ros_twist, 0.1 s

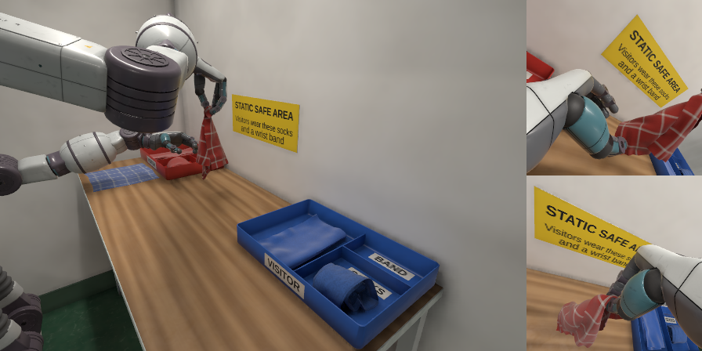R 704 -77 338, -1 1 -100, 95 -32 -1, 0, tips 21 47 154, 29 64 155, 4 58 153. L 668 91 167, 16 -96 -22, -99 -16 0, 50, tips 21 -23 153, 30 -93 155, 5 -93 154. Base. Camera 262 -967 477, 56 75 -36, 80 -59 1

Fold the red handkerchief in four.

right_twist: {linear: {x: 0.005, y: -0.001, z: 0.005}, angular: {x: 0.05, y: -0.03, z: -0.30}}
right_gripper: {position: 0.000}
right_thumb: {thumb_x: 0.000, thumb_y: 0.000, thumb_z: 0.000}
right_index: {index_x: 0.000, index_y: 0.000, index_z: 0.000}
right_middle: {middle_x: 0.000, middle_y: 0.000, middle_z: 0.000}
left_twist: {linear: {x: -0.015, y: -0.012, z: 0.004}, angular: {x: -0.06, y: -0.01, z: 0.18}}
left_gripper: {position: 0.050}
left_thumb: {thumb_x: 0.000, thumb_y: 0.000, thumb_z: 0.000}
left_index: {index_x: 0.000, index_y: 0.000, index_z: 0.000}
left_middle: {middle_x: 0.000, middle_y: 0.000, middle_z: 0.000}
cmd_vel: {linear: {x: 0.000, y: 0.000}, angular: {z: 0.00}}
